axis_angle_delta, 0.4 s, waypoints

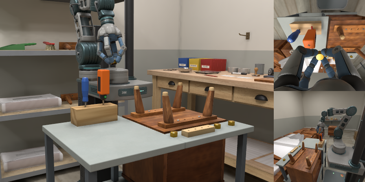R 346 -175 267, 32 -2 -95, 68 70 22, 19, tips 0 -18 155, 20 0 157, 0 20 157, -18 0 157. Base. Camera 1450 -780 321, -82 55 -15, 55 83 0

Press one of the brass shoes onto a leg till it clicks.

position: 0.4 10.4 -5.8; rotation: 0.09 1.00 0.02 16.2; gripper: 0.5; thumb: 0.0 2.6 -1.7; index: -4.2 0.1 -3.3; middle: 0.0 -4.2 -3.3; ring: 4.2 0.1 -3.3
base: 0.0 0.0 0.0
